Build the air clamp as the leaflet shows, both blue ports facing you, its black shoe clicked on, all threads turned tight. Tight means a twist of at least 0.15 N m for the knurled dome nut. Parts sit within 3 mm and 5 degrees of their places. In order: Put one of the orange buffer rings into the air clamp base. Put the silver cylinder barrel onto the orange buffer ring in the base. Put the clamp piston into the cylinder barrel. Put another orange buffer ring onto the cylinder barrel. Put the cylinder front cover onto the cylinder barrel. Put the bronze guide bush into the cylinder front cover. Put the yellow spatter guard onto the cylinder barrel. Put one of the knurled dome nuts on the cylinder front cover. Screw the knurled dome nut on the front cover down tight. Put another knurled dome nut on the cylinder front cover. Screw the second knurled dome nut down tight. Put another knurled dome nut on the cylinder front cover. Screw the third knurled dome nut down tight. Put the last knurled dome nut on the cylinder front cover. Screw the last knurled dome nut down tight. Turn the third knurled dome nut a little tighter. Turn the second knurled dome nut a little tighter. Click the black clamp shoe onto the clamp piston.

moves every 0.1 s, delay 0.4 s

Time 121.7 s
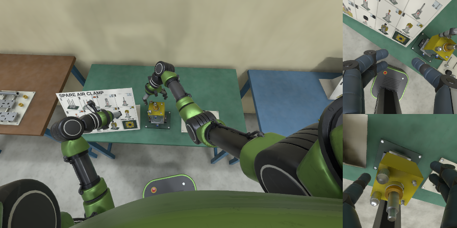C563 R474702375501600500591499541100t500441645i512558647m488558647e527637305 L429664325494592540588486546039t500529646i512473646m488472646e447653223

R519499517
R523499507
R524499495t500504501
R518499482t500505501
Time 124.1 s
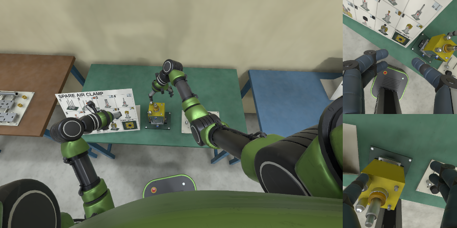C564 R482701378500600503594499534101t500439645i512558647m488558647e531639300 L429664323494592539588486546039t500529646i512473646m488472646e448653218

R512499515t500502501
R520501510t500508502
R523501499t500509502
R519501485t500512503
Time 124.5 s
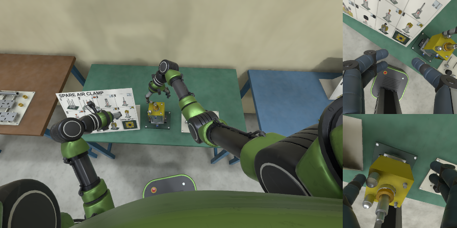C563 R478701379500600500592500539109t500432643i512558647m488558647e529637306 L429664324494591540588485546039t500529646i512473646m488472646e448653222

R511500474t500514503
R499500470t500511502
R490502471t500506501
R481499487t500498500
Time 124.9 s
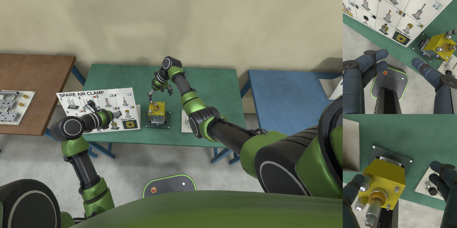C563 R483701382499600500592500540108t500432643i512558647m488558647e530635308 L429664325494592539588486546039t500529646i512473646m488472646e448653222

R478500501t500493500
R482500514t500489499
R487501522t500483498
R495501526t500478498
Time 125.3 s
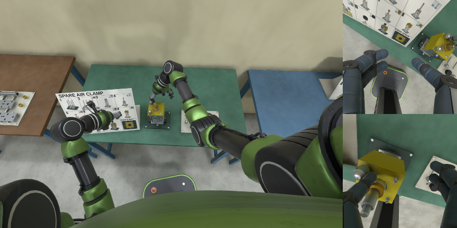C563 R482701375500600500592500540088t500452647i512558647m488558647e531640303 L429664324494592540588486546039t500529646i512473646m488472646e447653222

R501501524t500473497
R509501509t500471496
R516500493t500476495
R515497479t500486496
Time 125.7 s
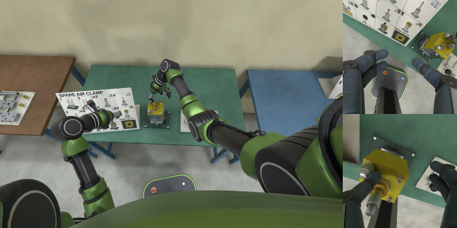C563 R479701379500600499590501544081t500459647i512558647m488558647e527637308 L428664326494591540588486546039t500529646i512473646m488472646e445653225

R509497472t500494498
R498499470t500497499
R489500470t500499499
R484500476t500499499
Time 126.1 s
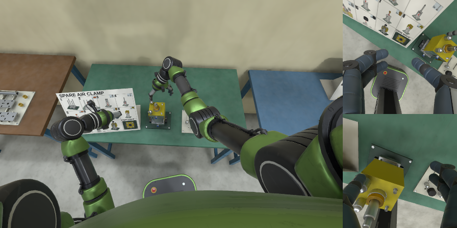C563 R484702381500600500591500541109t500432644i512558647m488558647e531635308 L430665324494592539588485546039t500529646i512473646m488472646e448653221

R483501483t500497498
R488501492
R494502499
R505499511
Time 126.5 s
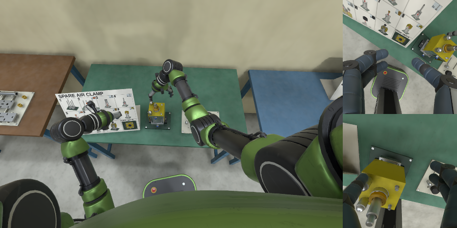C564 R482701377500600503594499534102t500438645i512558647m488558647e532639300 L429664323494592539588486546039t500529646i512473646m488472646e448653219

R513500517t500503501
R520501511t500506502
R523501500t500509503
R521500488t500512503
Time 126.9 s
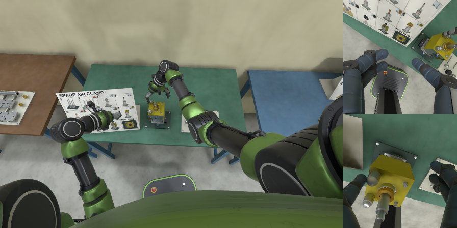C563 R479701379500600500592500539107t500434643i512558647m488558647e529637306 L429664324494591540588485546039t500529646i512473646m488472646e448653223

R515500479t500513503
R509500478t500510502
Rt500503501
Rt500498500
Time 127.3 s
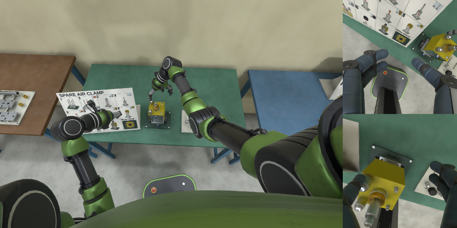C563 R483701382500600500592500540106t500435644i512558647m488558647e530635308 L429665325494592539588486546039t500529646i512473646m488472646e448653222

Rt500496499
Rt500496499
hold
R500499499t500497499
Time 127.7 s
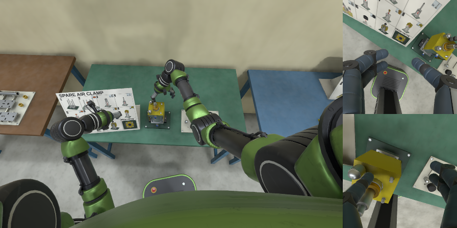C563 R485701378500600500591500541095t500446647i512558647m488558647e532639305 L429664325494591540588486546039t500529646i512473646m488472646e447653223

R496499494
R490499489t500496499
R484499489
R480499493t500494500
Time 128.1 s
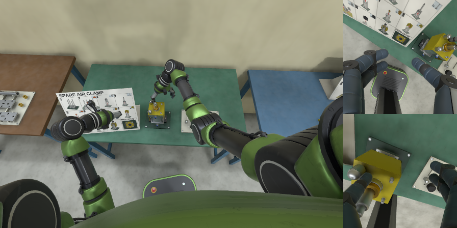C563 R485702377500600499591500542097t500443646i512558647m488558647e532639304 L429664325494592540588486546039t500529646i512473646m488472646e447653223

R480499501t500493499
R482499507t500492499
R487498509t500494499
hold
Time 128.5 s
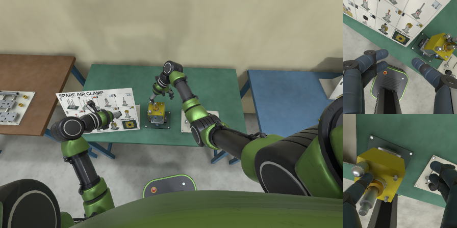C563 R483702375500600500591500542095t500445646i512558647m488558647e531640303 L429664325494592540588486546039t500529646i512473646m488472646e447653223

Rt500501500
Rt500504501
hold
hold
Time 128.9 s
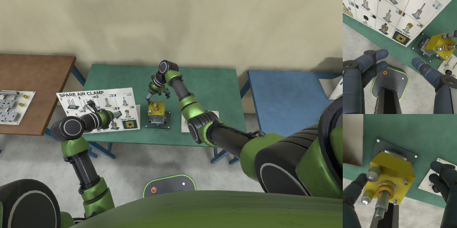C563 R478701377500600500591500542104t500437645i512558647m488558647e529638305 L429664325494592540588486546039t500529646i512473646m488472646e447653223

Rt500503500
hold
R501500500t500503500
R502500500
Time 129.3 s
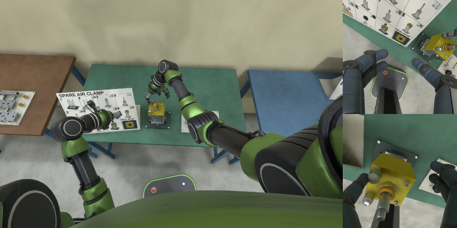C563 R478701377500600500591500541102t500439645i512558647m488558647e528637305 L429664325494592540588486546039t500529646i512473646m488472646e447653223

hold
Rt500503501
hold
Rt500504501
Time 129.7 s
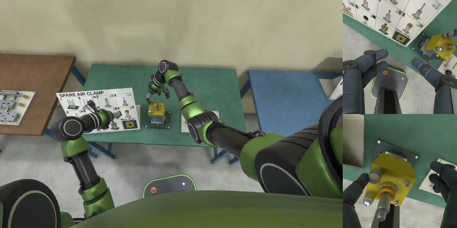C563 R478702377500600500591500541101t500440645i512558647m488558647e529637305 L429664325494592540588486546039t500529646i512473646m488472646e447653223

hold
Rt500505501
R502500503
R502500510
R506500516t500505501
R513499519t500506501
R519499514t500507501
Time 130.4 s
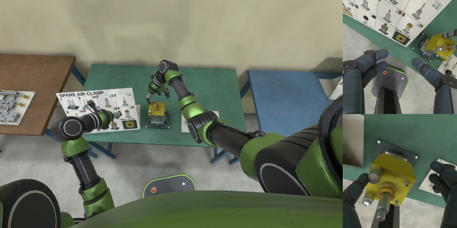C563 R478702377500600500591500541101t500440645i512558647m488558647e529637305 L429664325494592540588486546039t500529646i512473646m488472646e447653223

R524499504t500508501
R523500492t500507501
R516499483t500501500
R509498483t500497499
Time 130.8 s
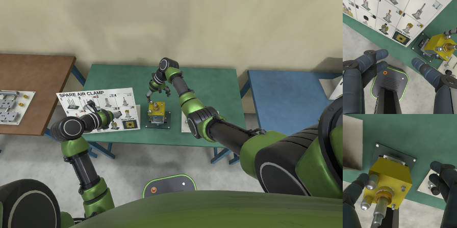C563 R479702381500600500591500541102t500438645i512558647m488558647e529635309 L429664325494592540588485546039t500529646i512473646m488472646e448653223

R504499487t500496499
hold
Rt500498500
hold
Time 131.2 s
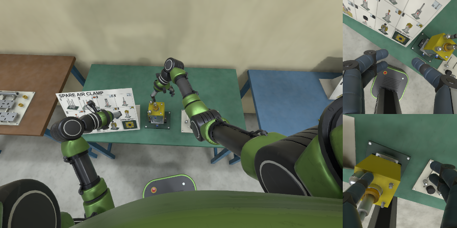C563 R485702379500600500591500541095t500445646i512558647m488558647e531637307 L429664325494592540588486546039t500529646i512473646m488472646e447653222

hold
Rt500498500
R497499496
R493499491
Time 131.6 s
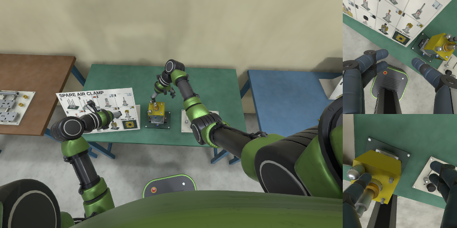C563 R486702378500600500591500541098t500442645i512558647m488558647e532639304 L429664325494592540588486546039t500529646i512473646m488472646e447653223

R487499489
R482499491t500496499
R480499497
R480499504t500493499
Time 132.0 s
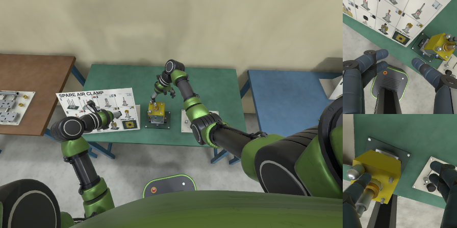C563 R485702377500600500591500541098t500442646i512558647m488558647e532639304 L429664325494592540588486546039t500529646i512473646m488472646e447653223

R484498508t500491499
R488498510t500492499
Rt500497499
Rt500500499
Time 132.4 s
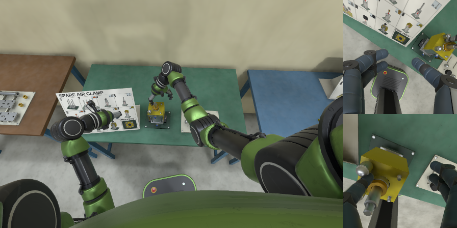C563 R481702375500600499591500542095t500446646i512558647m488558647e530639303 L429664325494592540588486546039t500529646i512473646m488472646e446653223

Rt500503500
Rt500504501
Rt500504501
Rt500504501
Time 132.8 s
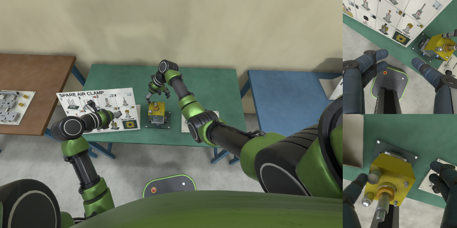C563 R478702377500600500591500542104t500436645i512558647m488558647e529637305 L429664325494592540588485546039t500529646i512473646m488472646e448653223

R501500500t500504501
R501500507t500504501
R503500513t500504501
R509499517t500505501
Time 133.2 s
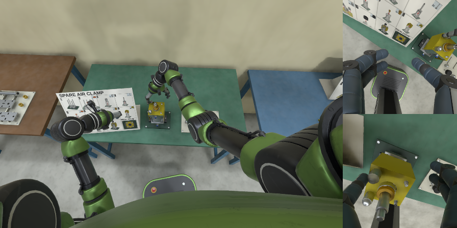C563 R478701377500600500591500541102t500438645i512558647m488558647e529637306 L429664325494592540588486546039t500529646i512473646m488472646e447653223

R516499517t500506501
R521499509t500507501
R524499498t500508501
R520499487
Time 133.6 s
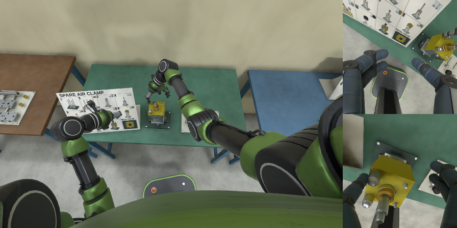C563 R478702379500600500591500541102t500438645i512558647m488558647e529636307 L429664325494592540588485546039t500529646i512473646m488472646e447653223

R513499481t500501500
R507499484t500498500
Rt500496500
hold
